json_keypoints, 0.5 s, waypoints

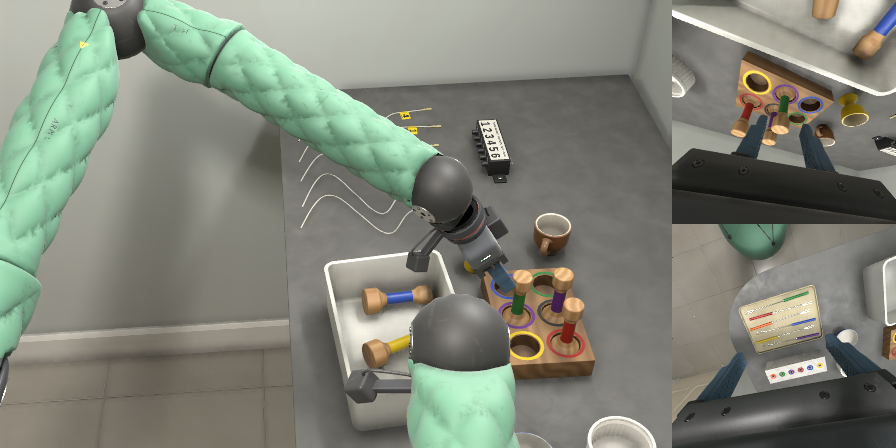R 634 92 300, 0 0 -100, 0 100 0, 110. L 772 548 142, 48 13 -87, -26 97 0, 46. Camera 527 -444 1131, 1 74 -67, 100 -2 -1
{"right": {"points": [634.7, 92.0, 419.9, 634.5, 26.8, 300.1, 634.5, 156.8, 299.8]}, "left": {"points": [714.4, 532.4, 246.4, 763.7, 579.4, 142.2, 781.0, 515.8, 142.5]}}

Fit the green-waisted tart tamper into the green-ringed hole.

{"right": {"points": [635.0, 92.9, 419.5, 634.9, 27.7, 299.6, 634.8, 157.7, 299.4]}, "left": {"points": [750.8, 542.5, 167.4, 800.0, 589.7, 63.3, 817.3, 526.0, 63.5]}}
